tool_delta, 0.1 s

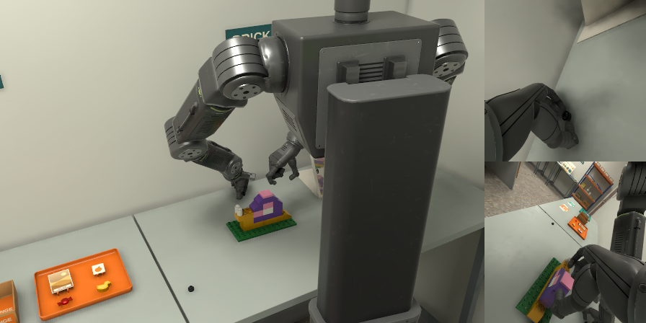R 94 665 1139, 0 100 0, -90 0 -44, 28, tips 13 12 90, 13 67 91, 5 37 62, -8 34 55, -18 33 49. L -25 820 1328, 0 100 0, -30 0 -95, 14, tips 14 -20 91, 15 -55 91, 5 -37 62, -8 -34 56, -18 -33 50. Base. Camera 817, -2 46 89, 100 3 0

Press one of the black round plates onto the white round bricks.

R500500500500500500501t500500500i500500500m500500500r500500500l500500499 L500501504500500500494t501497499i501504500m500500500r500500500l500500500 B500500500
